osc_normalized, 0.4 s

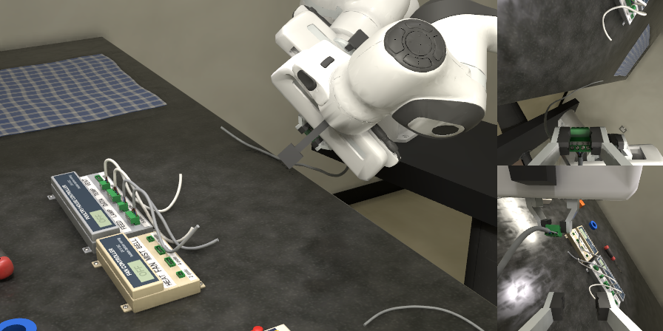R 644 -21 212, 89 16 -42, 42 -63 66, 31. L 719 62 186, -16 -74 -65, 30 -67 68, 19. Camera 1434 773 598, -58 -70 -42, -76 65 -2

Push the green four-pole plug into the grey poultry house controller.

[0.059, 0.406, 0.052, -0.129, -0.068, 0.162, 0.22, -0.089, 0.177, 0.134, -0.269, 0.269, 0.035, 1.00]
